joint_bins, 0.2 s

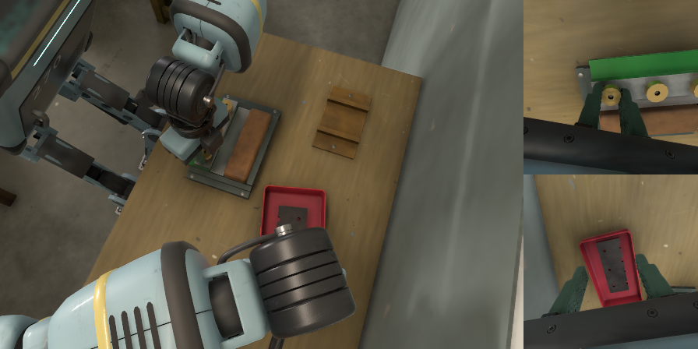R joints 142 34 -102 72 -75 93 -67, 622 -252 159, 0 0 -100, -97 -24 0, 63. L joints 129 4 -95 101 94 -84 -102, 406 -62 50, 0 0 -100, 33 95 0, 22. Torso joints 311. Base. Camera 597 -279 663, -12 32 -94, 94 33 0

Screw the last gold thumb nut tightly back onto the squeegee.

128 128 128 128 128 128 128 145 125 128 131 128 126 125 41 0 128 128 128 128
